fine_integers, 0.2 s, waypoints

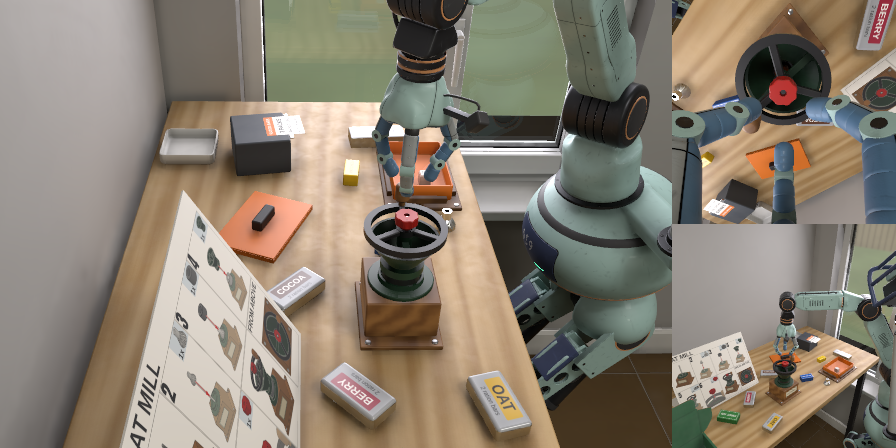R 430 271 261, 0 0 -100, 100 9 0, 41, tips 0 -29 147, 25 14 147, -25 14 147. Base. Camera 725 1061 792, -19 -78 -59, -98 22 3
43045,27102,26133,-21137,-23201,46,4146,0,-2890,14671,2480,1435,14653,-2476,1436,14653,0,0,0

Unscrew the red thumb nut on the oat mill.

42956,27058,24833,-22702,-21668,42,4205,0,-2926,14693,2518,1498,14708,-2516,1499,14709,-8,5,1
